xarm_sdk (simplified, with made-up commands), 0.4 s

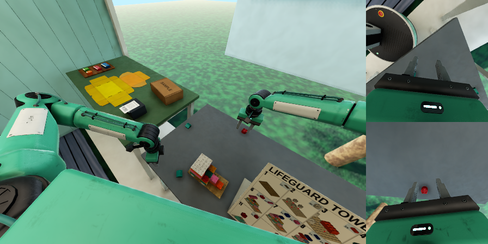R 647 -200 120, 0 -1 -100, 23 97 -1, 48. L 361 218 80, 0 0 -100, 96 26 0, 48. Base. Head 15 48. Camera 131 21 668, 64 17 -74, 26 -97 0
right.set_servo_cartesian([647.1, -200.5, 119.8, -179.5, -0.1, 166.6])
right.set_gripper_position(371)
left.set_servo_cartesian([360.5, 217.9, 80.0, 179.8, -0.1, 105.2])
left.set_gripper_position(374)
base.move(0.0, 0.0, 0.0)
head.move(15.0, 47.9)

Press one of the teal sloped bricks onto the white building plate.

right.set_servo_cartesian([718.0, -249.6, 71.5, -179.5, 0.4, 169.8])
left.set_servo_cartesian([360.6, 218.0, 79.6, 179.9, -0.1, 105.2])
head.move(14.8, 47.9)
